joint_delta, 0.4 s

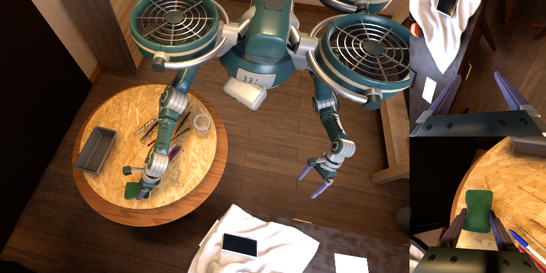R joints 58 17 -35 37 11 -73 -91, 515 -343 27, 29 -41 -86, -95 -24 -21, 52. L joints -3 25 16 105 38 -83 110, 345 313 -14, 43 -15 -89, -82 -47 -32, 80. Torso joints 641. Camera 631 -58 882, -42 -9 -90, -22 98 0

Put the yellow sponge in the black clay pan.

R508520507572509432490498 L500500500500500500500500
